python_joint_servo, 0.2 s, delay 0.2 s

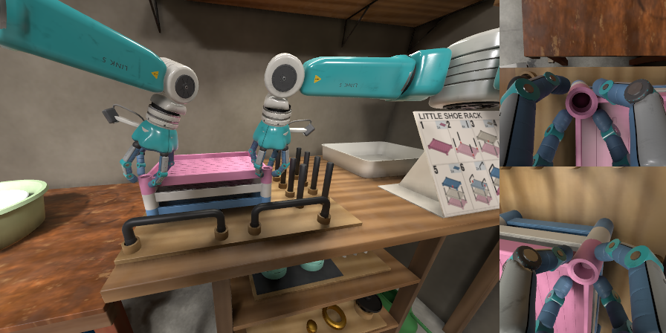R joints 68 52 -61 103 -115 85 117, 527 -218 128, 30 -2 -95, -56 81 -19, 33, tips 0 -22 124, 24 0 123, 0 24 123, -24 0 123. L joints 98 5 -94 39 -92 92 88, 573 60 130, 11 40 -91, 79 52 33, 33, tips 0 22 123, 25 0 123, 0 -25 123, -24 0 123. Torso joints 404. Base. Head -21 20. Camera 164 -33 277, 88 -34 -34, -36 -93 0
right.servo_j([1.184, 0.906, -1.068, 1.791, -2.006, 1.491, 2.038])
right.gripper.move(0.033)
right.move_thumb(0.000, -0.022, 0.124)
right.move_index(0.024, 0.000, 0.123)
right.move_middle(0.000, 0.024, 0.123)
right.move_ring(-0.024, 0.000, 0.123)
left.servo_j([1.703, 0.086, -1.649, 0.675, -1.597, 1.599, 1.536])
left.gripper.move(0.033)
left.move_thumb(0.000, 0.022, 0.123)
left.move_index(0.025, 0.000, 0.123)
left.move_middle(0.000, -0.025, 0.123)
left.move_ring(-0.024, 0.000, 0.123)
torso.move(0.404)
base.move(0.000, 0.000, 0.000)
head.move(-0.367, 0.343)

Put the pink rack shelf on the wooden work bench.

right.servo_j([1.177, 0.902, -1.072, 1.787, -2.014, 1.483, 2.037])
right.gripper.move(0.012)
right.move_thumb(0.000, -0.019, 0.124)
right.move_index(0.023, 0.000, 0.123)
right.move_middle(0.000, 0.018, 0.123)
right.move_ring(-0.015, 0.000, 0.123)
left.servo_j([1.693, 0.078, -1.653, 0.663, -1.599, 1.593, 1.531])
left.gripper.move(0.025)
left.move_thumb(0.000, 0.020, 0.123)
left.move_index(0.022, 0.000, 0.123)
left.move_middle(0.000, -0.018, 0.123)
left.move_ring(-0.019, 0.000, 0.123)
head.move(-0.365, 0.343)
